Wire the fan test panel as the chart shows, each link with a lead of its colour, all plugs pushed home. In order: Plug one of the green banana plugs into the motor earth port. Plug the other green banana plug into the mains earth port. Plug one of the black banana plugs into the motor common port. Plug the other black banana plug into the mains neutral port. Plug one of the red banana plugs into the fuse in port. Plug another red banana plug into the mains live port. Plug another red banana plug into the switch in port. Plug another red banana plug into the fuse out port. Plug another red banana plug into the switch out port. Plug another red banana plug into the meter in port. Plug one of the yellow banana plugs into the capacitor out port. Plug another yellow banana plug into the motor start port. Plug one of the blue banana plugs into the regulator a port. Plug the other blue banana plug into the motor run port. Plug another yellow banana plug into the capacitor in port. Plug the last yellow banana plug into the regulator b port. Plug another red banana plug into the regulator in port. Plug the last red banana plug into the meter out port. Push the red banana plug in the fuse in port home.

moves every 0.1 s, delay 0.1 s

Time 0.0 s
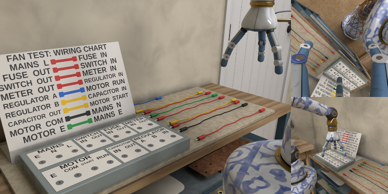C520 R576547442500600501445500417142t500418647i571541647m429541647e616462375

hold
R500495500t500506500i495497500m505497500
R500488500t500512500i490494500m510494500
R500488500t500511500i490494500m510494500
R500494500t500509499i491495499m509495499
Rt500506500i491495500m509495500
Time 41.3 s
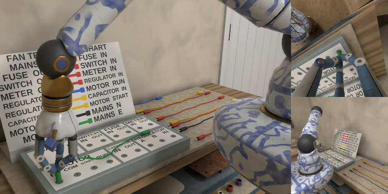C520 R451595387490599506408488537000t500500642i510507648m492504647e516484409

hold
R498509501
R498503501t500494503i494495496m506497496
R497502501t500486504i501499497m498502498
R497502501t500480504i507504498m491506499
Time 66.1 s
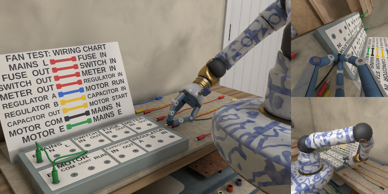C520 R523600463436557449424459550009t500486646i508505644m488508647e618506479

R498504499
R496508499t500502499i501501500m502497498
R497508499i502501501
R499506499501500499500t500501500m501497499
R499505499
R498506499m499497500
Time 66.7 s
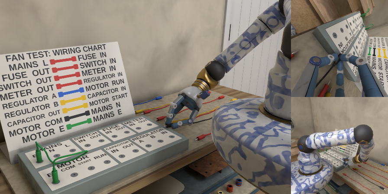C520 R522603463436558449424459550011t500486646i510506645m489509646e617508480

R499506501500500500500
R501505501t500500499i498499499m501498499
R501504501
R500504501
hold
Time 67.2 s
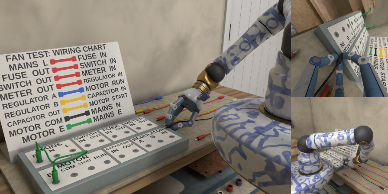C520 R522604463436557449424459550015t500486646i517509648m488507646e617510481

R500503500t500500501
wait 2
R499502500
Rt500504498i488493495m505497497
R499500500i487493495m506497497
R500495500
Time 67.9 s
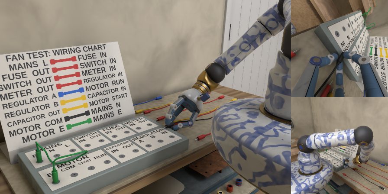C520 R523605463436557449424459550013t500488646i518510648m490505645e617510481

R501488501t500503499
R502482502t500504498i489494495m506497497
R501479501t500506497m507496496
R501484500t500507497i492495496m508496496
R500492500t500507496i491494495m509495495
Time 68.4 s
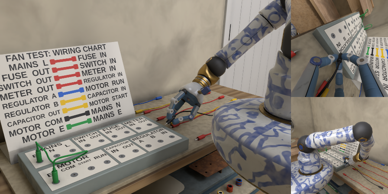C520 R523597464436558449424459550009t500488645i513507646m491504645e618503478

Rt500508496i490493495m510495495
Rt500509496i489492494m511494494
Rt500509495
R500499500i488492493
R499490499500500499500
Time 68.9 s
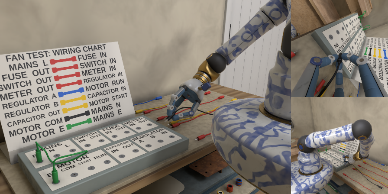C520 R523596464436558449424459550008t500488645i513507647m492504645e618502478

R497476497500501497500
R490464489501502493500
R481457480501503489500t499509495m510493493
R474455473501504487500t499511495i486491492m512492492
R472456470501505487500t499512493i484489490m514491490
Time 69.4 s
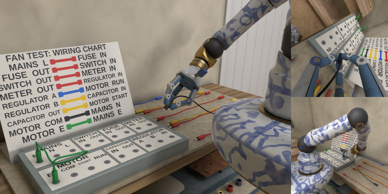C520 R518581458442566452421468552008t500488645i513507646m492504644e608479470

R472457468501505488500t499513492i483489489m515490489
R471458468501505488500t499513492
R470459468501505488500t499513493i483489489
R469459469502505488500t499513493
R469460468502505488500
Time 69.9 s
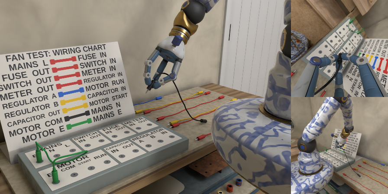C520 R503559442454579459421485559007t500489645i513506646m492503644e588454446

R468462466502505488500
R466464465502506489500
R465467464503506489500
R464474462503506489500t499513493i484488490m514490490
R462482460503507488500t499513493
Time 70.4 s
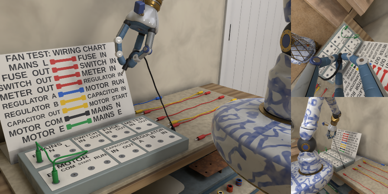C520 R486540424469590468425498566007t500489645i513506646m492503644e574447427

R465498458503507488500t499513493
R471515456504507489500t499514493
R483531457505507490500t499514493
R495541461505507490500t499514492
R504548467505507489500t498514492i485488490
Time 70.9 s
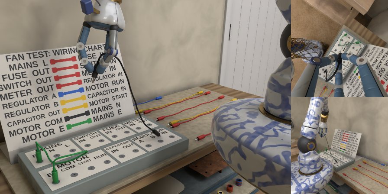C520 R472546402485596477434507575007t500488645i513506646m492503644e554453425

R508551472505507489500t498514492e465518493
R508553476505507490500t498514492
R507554479505507491500t498514492
R503555484506507490500t498514492
R497556492506507490500t498514492
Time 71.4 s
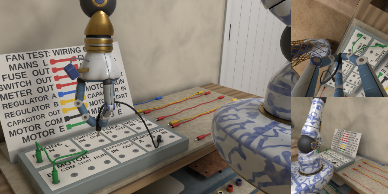C520 R476574389502599487446512583007t500488645i513506646m492503644e534465419

R485549502506507491500t498514492
R471536511507507491500t498515492m514490490
R465521514506506493500t498515492i486489491
R467509513504504495500t500513493i479490487m516493490
R475504511503502497500t500510495i483492490m513495493
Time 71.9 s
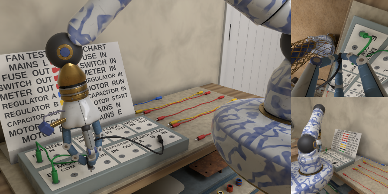C520 R465593392517598496459511590007t500488645i513506646m492503644e516485414

R483504507t500509496i485492491m511496494
R491503504
hold
hold
R500500500
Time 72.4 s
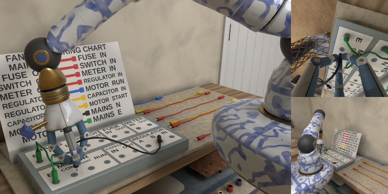C520 R459594395519598498460510591007t500488645i512507646m492503644e514490413

hold
R498501499499500503500
R497501498497500508500
R498502498497500508500
R499502500
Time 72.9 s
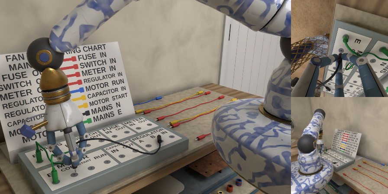C520 R458595395512599496459509591007t500488645i512507646m492503644e515487415

R500504500
R500505500
R500506500
R500508501t500510495i483491491m513494493
R500506501t500509495i484491491m512495493
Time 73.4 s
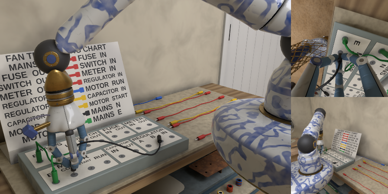C520 R457597394510599495459509591007t500488645i512507646m492503644e515488415

Rt500511494i482490489m514494492
Rt500512493i480489487m516492490
Rt500513493i479488486m517492489
Rt500514493i478488486m517491489
R500503500t500521487i470483477m526487480
R500506500t500522486i469482475m527486478
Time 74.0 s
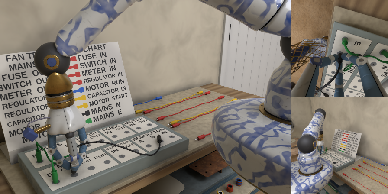C520 R457598394510599495459509591007t500489645i512507646m492503644e515488415

R500508501t500522486
R500509501
R500511501i469482475
R501513501
R501513501
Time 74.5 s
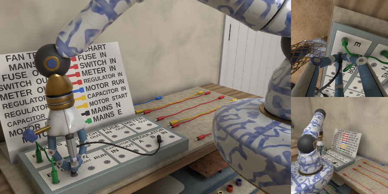C520 R457599394510599495459509591005t500489644i512507646m492502643e514489415

hold
R500512501
hold
hold
R500506501t500519489i474485481m523490484
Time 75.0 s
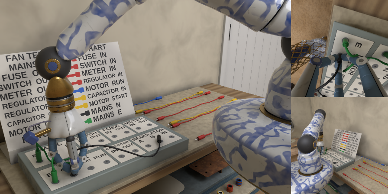C520 R457600394510599495459509591006t500489645i511506646m492502643e514490415

R501503501t500508496i486492492m511497495
R501502500t500495501i502501500m495506502e499503504
Rt500492502i505503501m491508503e499503504
Rt500492502i506503501m491509503
R500501500i505503501m494505502
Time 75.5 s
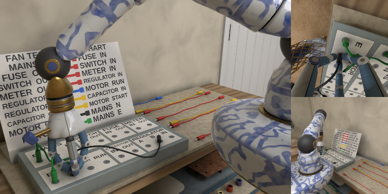C520 R457601395510599495459509591017t500483646i514508646m486507646e514490416

Rt500499500i504503500m498501500
Ri503502500
R500495500501500502500
R501489499502500505500
R501485498503500506500i500501500
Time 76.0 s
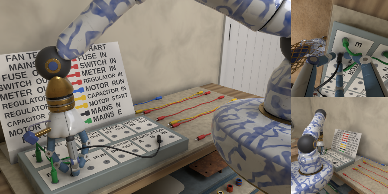C520 R457599395508600496459507591025t500480647i519511646m483510646e514489416

R501485498504500506500
R500489499503500505500i499500500
hold
Ri499499500
Rt500501500i500499500
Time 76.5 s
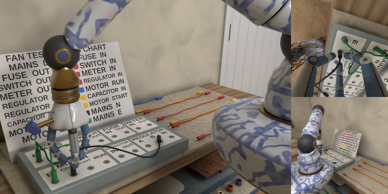C520 R457594394500600500458500591024t500480647i518511646m483510646e518481413

Rt500505500i496497500m504498500
hold
Rt500505500i496497500
Rt500505500i496497500m504498500
Rt500505500i496497500m504498500
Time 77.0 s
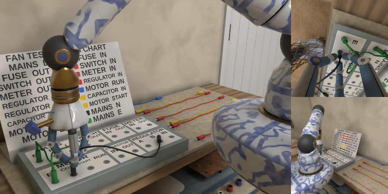C520 R457594394501600500458500591014t500486647i514508646m486508646e518481413

Rt500505500i496497500m504498500
Rt500505500i496497500m504498500
Ri496497500m504498500
Rt500500499i500500499m504497500
Rt500499499i500500499m504497500
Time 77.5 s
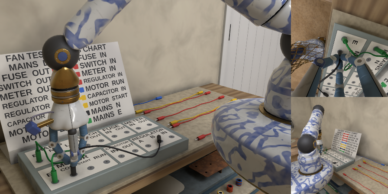C520 R457594394501600500458500591004t500491647i510506647m492505647e518481413

Rt500512494i486492492m512493492
Rt500524486i472484479m525486479
Rt500527482i468481473m529483473
R500500500t500523486i472483478m525485478
Rt500516490i477486483m521488483
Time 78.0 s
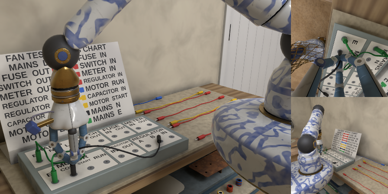C520 R457594394500600500458500591000t500496645i508505646m494503646e518481413

Rt500512493i482489488m516491488
Rt500508496i487492492m511494492
Rt500504499i492495496m506497496
hold
R500503500
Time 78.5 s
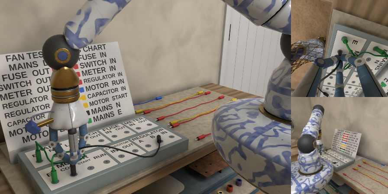C520 R457594394500600500458500591000t500494646i508506647m493504646e518481413

R500506500
R500510500
R500513501
R500515501
R500518501
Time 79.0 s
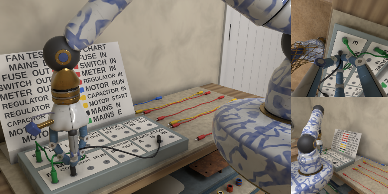C520 R457595394500600500458500591001t500493647i509507647m493504645e518482413

R501518500t500508496i490493495m508496496
Rt500507497i492494497m506497498
hold
hold
R501510501t500505497i493494497m505497498
R501503501t500499499i499497499m500501500
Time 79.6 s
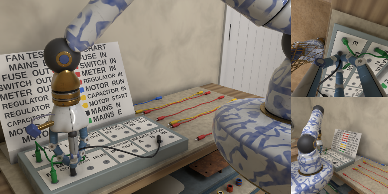C520 R457595394499600500458499591002t500493647i508507646m493504645e518482412

R500502501t500490499i506502500m492505501
R500502501t500487500i510504501m489507502
R499501501t500488500i510505500m490506501
Ri507504501
Rt500498500i505503500
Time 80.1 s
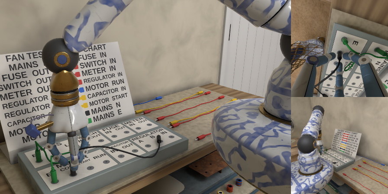C520 R457596394501600500458500591026t500478646i518510646m482510646e517482413

R500498501
R499490500500494500500
R497480499500487500500
R493472497500476500500
R490469495499468500500i500500501
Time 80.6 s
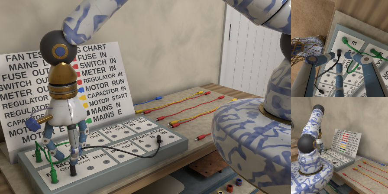C520 R455589394500600500442500582029t500478646i520512646m481511646e519480414

R488469494499469499500m501500500
R487468495500476499500i498499500
R493464500500486500500
R504461507
R520471519
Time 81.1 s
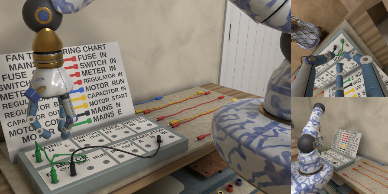C520 R452570393500600500417500556028t500478647i519511647m482511646e523475416

R533487527e528474519
R538497529
R534499525
R520499515
R507500506
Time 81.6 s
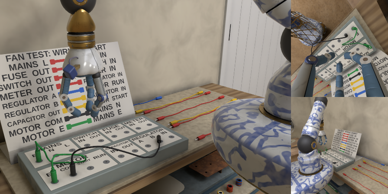C520 R467567405500600500417500556027t500478647i519511647m482511646e536464423

hold
hold
R505494502502496499500
R509488504504490499500
R516488508506483499500
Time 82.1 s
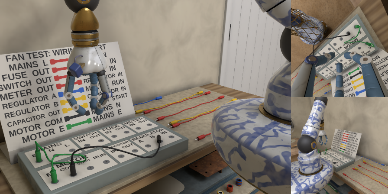C520 R468565406501600502415500553027t500478647i519511647m482511646e536464423

R521493511508477498500
R524497513510474496500
R524499512511473495500
R524501512511473494500
R524503512510473494500
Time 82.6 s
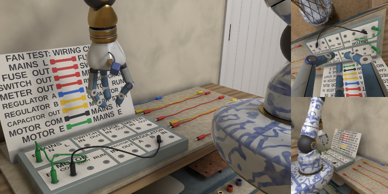C520 R481563413502598521400500508027t500478647i519511647m482511646e545457420

R524507512510473492500
R523511512510474491500
R521514511510475490500
R520515510510475490500e494503500
R519517509510475489500
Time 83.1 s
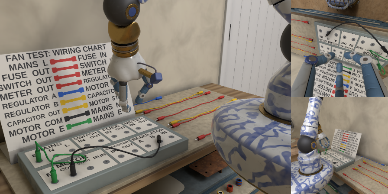C520 R491568419502593537407516467027t500478647i519511647m482511646e546455418

R519519510510476487500
R518520509510477486500
R517521508510477486500
R516521508510477485500
R515522508510478484500
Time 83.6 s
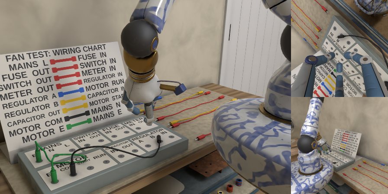C520 R501578424503584555436543437027t500478647i519511647m482511646e539459418

R515522508510479483500
R515522507509479483500
R515522507509479482500
R513522506509481482500
R510520504508486485500
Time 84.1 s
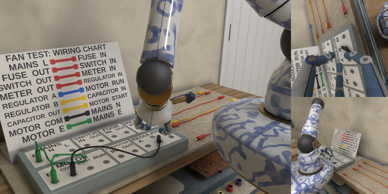C520 R509591429504571571484570431027t500478647i519511647m482511646e525473414

R505516502505491490500
R502509501
hold
R500500500500500500500
hold
R500501501500499500500
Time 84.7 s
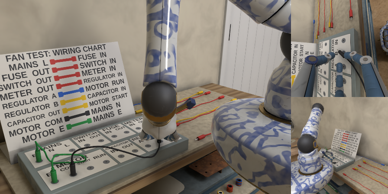C520 R510595430504567574496574433027t500478647i519511647m482511646e520478412

R502504506498494500500
R503508511496488500500
R503512511495487500500
R503514508496488500500
R502513505
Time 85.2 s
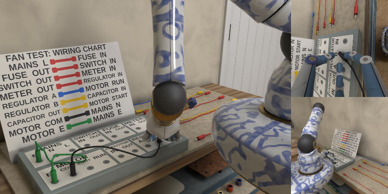C520 R511599433493570571507571430027t500478647i519511647m482511646e520478415

R501511503499497500500
hold
Rt500505500i497501501m503501501
R499504503
Rt500505500i496502501
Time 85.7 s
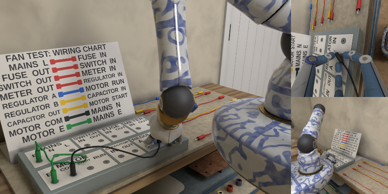C520 R511602434490572569511570429022t500481647i518506645m483506645e519480415

Rt500505500i496502501m504502501
Rt500505500i496502501
Rt500505500i495502501m504502501
Rt500505500i495502501m505502501
R500502502t500499500i494502501m505502501
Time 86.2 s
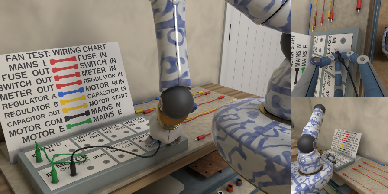C520 R511602434490571569510570429013t500488647i515504646m485504646e519480416

Rt500499500i496503501m505502501
Ri499504500
Rt500508497i491500496m509500496
Rt500514493i483496491m515496491
Rt500518491i478492487m520493487
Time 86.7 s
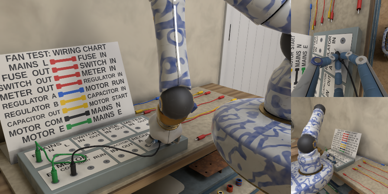C520 R511602434490571569510570430008t500489646i513503646m489502646e519480416

hold
R500500500t500515492m517495490
R500498500t500510495i485495492m512499495
R500494500t500507496i488496494m510501496e505494505
R500489500t500508496i487495493m512499495
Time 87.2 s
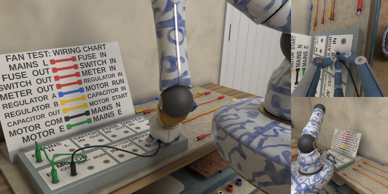C520 R511601434490571569511570429002t500494645i511502645m490502645e520479416

R500489500t500507496i485496493m513496493
Rt500508495i484495491m514495491
Rt500509495i483495491m515494491
Rt500509494i482494489m516494490
Rt500510494m517493489
